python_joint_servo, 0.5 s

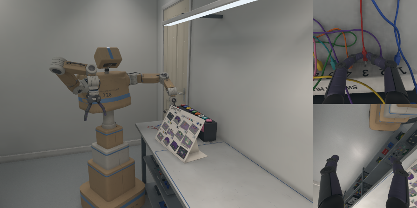R joints 145 42 -130 119 -72 33 68, 338 -319 270, 0 0 -100, 0 100 0, 126, tips 0 -74 146, 0 74 147. L joints 97 49 -125 86 -60 6 95, 403 414 31, 0 0 -100, -84 54 0, 3, tips 0 10 144, 0 -10 145. Torso joints 513. Base. Camera 1549 -1018 699, -66 71 -25, 73 68 0
right.servo_j([2.530, 0.730, -2.276, 2.068, -1.253, 0.573, 1.187])
right.gripper.move(0.126)
right.move_thumb(0.000, -0.074, 0.146)
right.move_index(0.000, 0.074, 0.147)
left.servo_j([1.697, 0.847, -2.176, 1.498, -1.049, 0.110, 1.654])
left.gripper.move(0.003)
left.move_thumb(0.000, 0.010, 0.144)
left.move_index(0.000, -0.010, 0.145)
torso.move(0.513)
base.move(0.000, 0.000, 0.000)

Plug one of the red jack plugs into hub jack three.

left.servo_j([1.693, 0.834, -2.181, 1.433, -1.046, 0.140, 1.611])
left.gripper.move(0.000)
left.move_thumb(0.000, -0.023, 0.120)
left.move_index(0.000, 0.038, 0.102)
